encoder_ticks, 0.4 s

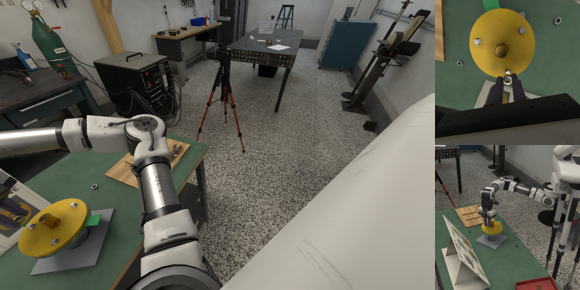R joints 20 98 -77 100 -80 101 -160, 668 254 167, -1 0 -100, -89 46 0, 18. Torso joints 678. Base. Camera 237 -49 575, 59 -43 -68, -59 -81 0
2274,3160,1170,3186,1142,3202,224,18,678,0,0,2048

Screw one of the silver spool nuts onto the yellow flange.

2278,3137,1143,3201,1116,3178,228,12,678,0,0,2048
